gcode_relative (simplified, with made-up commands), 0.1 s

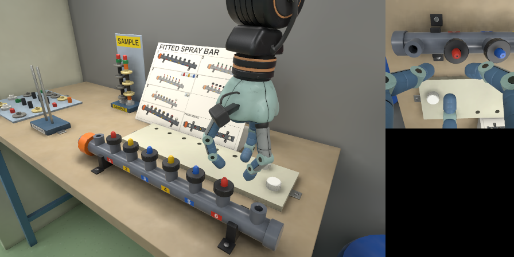R 440 -157 127, -3 3 -100, 50 87 1, 44, tips 0 -30 146, 26 15 146, -26 15 146. Base. Camera 118 -289 353, 73 52 -43, 58 -81 1

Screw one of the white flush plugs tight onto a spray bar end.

G91 G1 X18.9 Y-5.7 Z-5.6 A0.0 B0.0 C0.0 S41.2
M100 (thumb) 0.0 -5.0 1.0
M100 (index) 5.0 2.0 1.0
M100 (middle) -5.0 3.0 2.0
